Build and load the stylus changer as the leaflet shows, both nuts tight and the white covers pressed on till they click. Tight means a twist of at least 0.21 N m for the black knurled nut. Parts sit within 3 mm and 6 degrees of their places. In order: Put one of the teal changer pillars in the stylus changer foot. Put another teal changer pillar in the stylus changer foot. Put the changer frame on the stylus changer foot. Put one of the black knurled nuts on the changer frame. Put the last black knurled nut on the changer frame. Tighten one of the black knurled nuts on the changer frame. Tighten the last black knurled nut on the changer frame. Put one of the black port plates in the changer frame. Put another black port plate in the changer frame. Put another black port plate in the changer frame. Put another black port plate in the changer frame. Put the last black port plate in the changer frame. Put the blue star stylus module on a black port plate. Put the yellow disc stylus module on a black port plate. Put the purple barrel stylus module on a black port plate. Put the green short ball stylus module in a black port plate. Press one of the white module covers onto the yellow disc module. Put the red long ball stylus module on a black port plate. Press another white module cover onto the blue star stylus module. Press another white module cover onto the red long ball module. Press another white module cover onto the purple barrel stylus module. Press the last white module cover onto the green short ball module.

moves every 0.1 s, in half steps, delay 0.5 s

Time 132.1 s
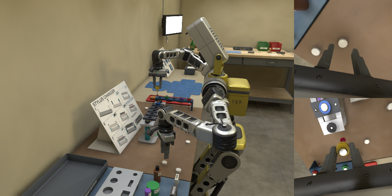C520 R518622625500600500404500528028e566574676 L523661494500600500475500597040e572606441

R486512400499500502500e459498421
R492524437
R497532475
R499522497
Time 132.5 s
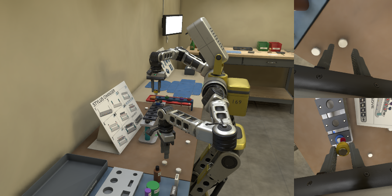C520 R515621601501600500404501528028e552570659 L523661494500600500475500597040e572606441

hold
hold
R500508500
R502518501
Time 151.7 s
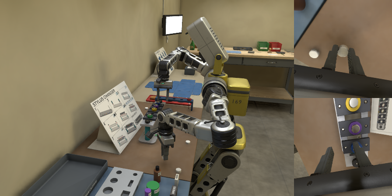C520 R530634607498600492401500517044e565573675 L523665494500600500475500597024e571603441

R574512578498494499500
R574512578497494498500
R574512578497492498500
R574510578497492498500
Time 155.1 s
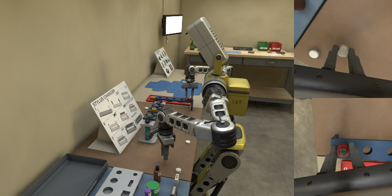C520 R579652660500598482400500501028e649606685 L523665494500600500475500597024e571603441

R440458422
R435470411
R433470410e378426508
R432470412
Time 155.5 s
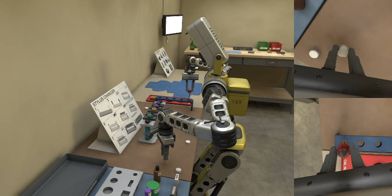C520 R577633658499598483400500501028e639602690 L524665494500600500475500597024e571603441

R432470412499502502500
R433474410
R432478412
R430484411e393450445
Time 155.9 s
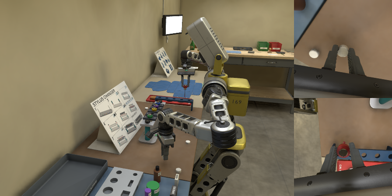C520 R564624642500599483400500501028e614588695 L523665494500600500475500597024e571603441

R428488410e400454437
R429492408e405462429
R429496408e413472424
R428500410499502502500
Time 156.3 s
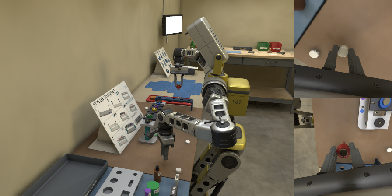C520 R550617623500599483400500502028e589574689 L523665494500600500475500597024e571603441

R428504410
R428504410
R428504410e439496407
R430508411e448498405
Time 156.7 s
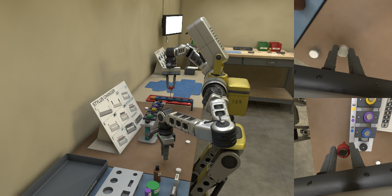C520 R536615604500599483400501502028e568566674 L523665494500600500475500597024e571603441

R437512419e456504410
R458524449
R480532479
R492524498
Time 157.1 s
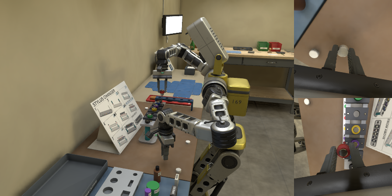C520 R521615585500598483400501502028e553565655 L523665494500600500475500597024e571603441

hold
hold
hold
R500508500
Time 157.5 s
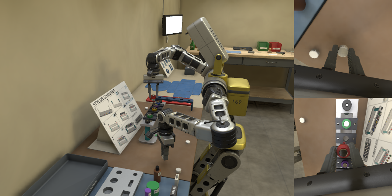C520 R510619570500598483400500502028e546567642 L523665494500600500475500597024e571603441

R500518500
R500532500
R499540502
R500546500
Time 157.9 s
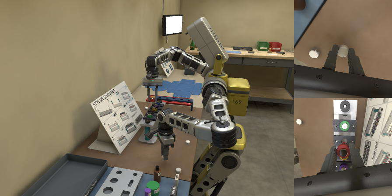C520 R510621570499598482400500502028e546567643 L523665494500600500475500597024e571603441

R500550500
R500552500e492518498
R500548500
R500536500
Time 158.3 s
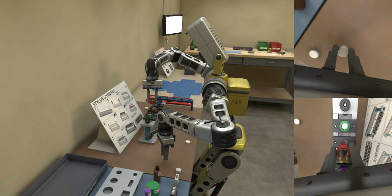C520 R510627570499598482400500502028e545570643 L523665494500600500475500597024e571603441

R500526500500500500513 L499498502
R500514500 L499492513500502500500
L496482530500506500500
L492468556500510500500
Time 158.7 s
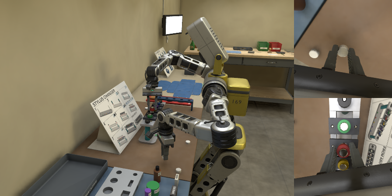C520 R510638570500598482400500502028e543574643 L523665494500600500475500597024e571603441

L491456576500514500500
L490448590500516500500
R500496500 L489446592500516500500
R500482500 L488446593501516498500e399446555
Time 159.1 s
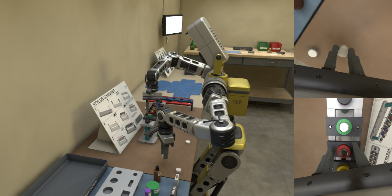C520 R510641570500598482400500502041e543576643 L523663497500600500477500597024e568602441

R499466506 L489448596503516499500e407438568
R498458534503500499500 L489452596502516501500
R496462565504500500500e522480541 L488456598500516500500
R491480593504500500500e529486560 L488460600501518498500
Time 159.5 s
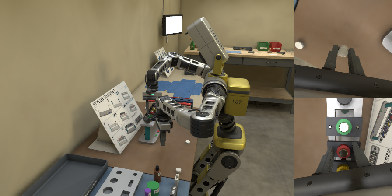C520 R510641570500598483400500502041e543576643 L521652515500600499488501599024e547594448

R489502608505500499500e532498566 L487464602502518501500
R488514612507500500500 L487470602502516501500
R490516613507498500500 L486474604500516500500
R490520613505498499500 L488478605500518500500
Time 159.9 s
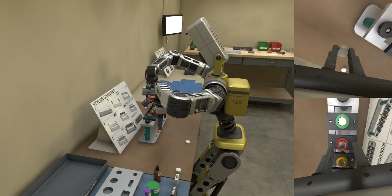C520 R509633577499599484400500502041e546573648 L518642536500600499500501600024e528581465

R488526612505500499500e537516555 L488480605502516501500
R489530610507500500500e535516547 L487480602503516499500
R489534608506500501500e533516541 L487484595503514499500
R490540606506500501500e529522536 L492500563502510501500
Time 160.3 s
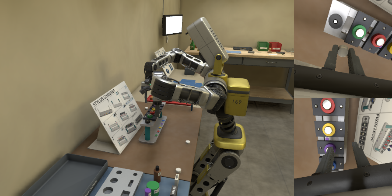C520 R507635601500599488400500502041e553574662 L516635558500600499512501599024e516573487

R491544604507500500500 L496516530501506503500
R490548601507500500500 L498516508
R490550601507500500500
R490550601
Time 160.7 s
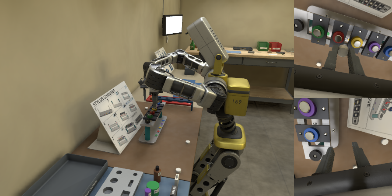C520 R504641625500600492400500501041e561578673 L513631580501600500524500597024e512571508

R491548593504500500500e512522514
R494542564504500500500e508512507
R496534533504500500500
R497520512
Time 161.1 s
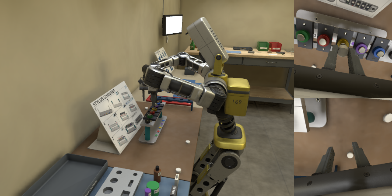C520 R502651647500600497400500501041e566584680 L513633584500600500527500596024e511572512

R498506503502500501500
hold
R501500498
R501504498 L500502500
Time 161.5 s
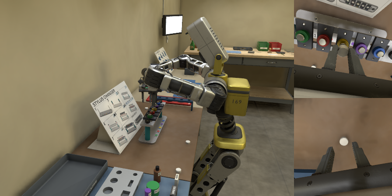C520 R501661661501600499400501501041e568588682 L513633584500600500527500596024e511572512

R501520498 L500510500
R500538500 L500520500
R500548500 L499526502
R500546500 L500528500
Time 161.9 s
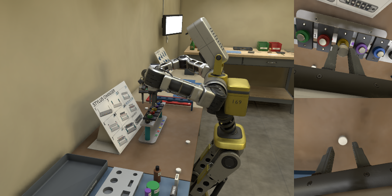C520 R501661662500600500400500501041e568589682 L513633584500600500527500596024e511572512

R500532500 L500528500
R500516500500500500460 L500524500
R498506499 L500516500499500497500
L500506500
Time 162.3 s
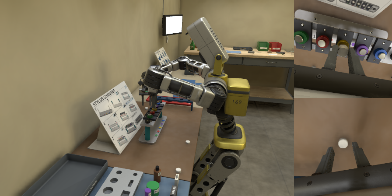C520 R501668662500600500400500501041e567592681 L513637584500600500527500596024e510573512

L500496500
L500488500
L500486500
hold
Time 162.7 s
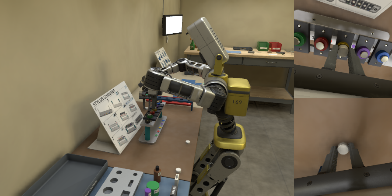C520 R501672662500600500400500501024e566594681 L513638584499600500527500596024e510574512

hold
R500500500
R500486500
R500472500
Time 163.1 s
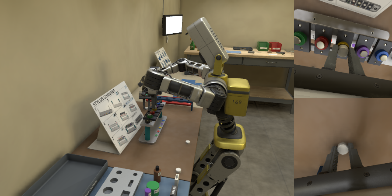C520 R501672662500600500400500501024e566594681 L513637584500600500527500596024e510574512

R500462500
R500464500
R500478500
hold
hold
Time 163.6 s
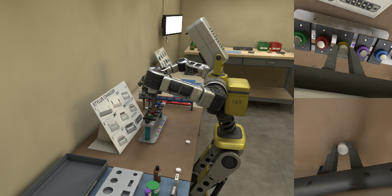C520 R501671662500600500400500501024e567593681 L513636584500600500527500596024e510574512

L500508500
R501498498 L500514500500500500513
R503490490e498490499 L500512500
R508478479e503480499
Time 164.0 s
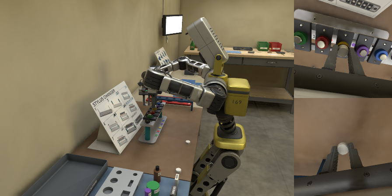C520 R501665662500600500400500501024e568591682 L513636584500600500527500596024e510574512

R512460461
R520446444
R523436435
R525434431 L500500500
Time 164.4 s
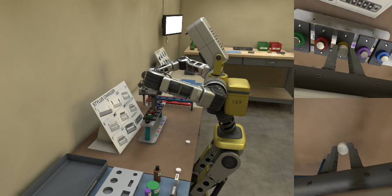C520 R501664661500600500400500501024e568590682 L513638584500600500527500596024e510574512

R526434427 L499484502
R525438424e492462483 L499470495500502500500
R527446421e487460478 L499468467498506499500
R529452417 L500474434499510497500
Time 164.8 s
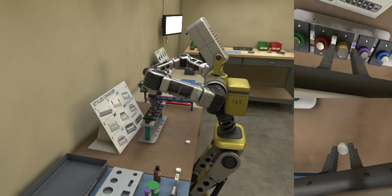C520 R505653650500600500400500501024e569584681 L513638584500600500527500596037e510574512

R530458413 L497492412500514496500
R531464411 L498510398499514495503
R530470413 L499520394496514495500
R529478422e476472462 L501522395498514496500e534520406
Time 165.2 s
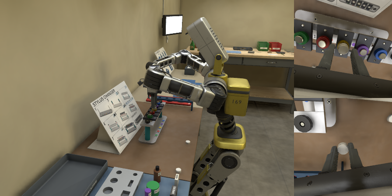C520 R511640634500600500400500501024e567577678 L513634581501600499529501596037e511572510

R519496449 L505522395498514496500
R509514477 L509522396496512495500
R501516494 L516526397496512495500
L522528399496514495500
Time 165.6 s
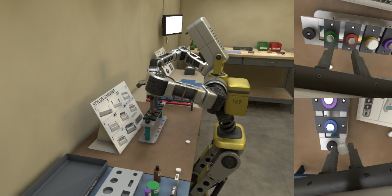C520 R517632615500600500400500501024e562571671 L512634560504600499538500592040e514576489

L528528400498514496500
L534528401496514495500
L539528404496514495500
L543530407496514495500
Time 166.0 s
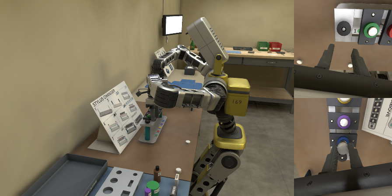C520 R520633608500600500400500501024e559569667 L514639538506600496547500588040e524582469

L543532407497512498500
L544532408497512498500
L544530408496514495500
L544530408496514495500e620544479
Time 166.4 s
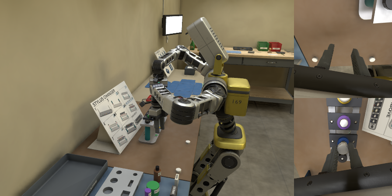C520 R520633608500600500400500501024e559569668 L521646517509599494556500583040e540591452

L543530409496512495500
L541530417498512496500e613520498
L528530442497510498500e576498502
L513528471e533494504
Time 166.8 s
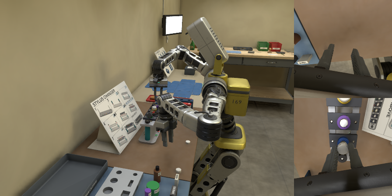C520 R520633608500600500400500501024e559569668 L530652497511599491564500577040e565600442

L502518489498502499500e510496499
R500500500500498500500
L500500500
hold
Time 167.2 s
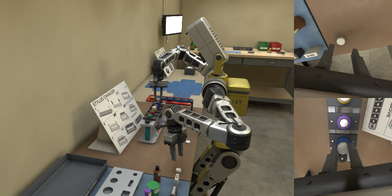C520 R520633608500600500400500501024e559570668 L539659480512599489570500571040e588605441

R500502500 L500502500
R500510500 L502520501
R500520500 L502538501
R500526500 L503546499
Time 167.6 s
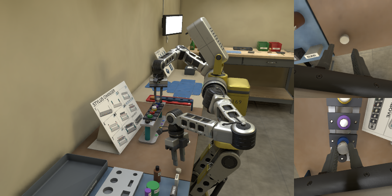C520 R520633608500600500400500500024e559569668 L539661479512598488571500570040e589604441

R500528500 L500544500e494500499
R500528500 L500532500
R500522500 L500516500499500502460
R500516500
R500506500
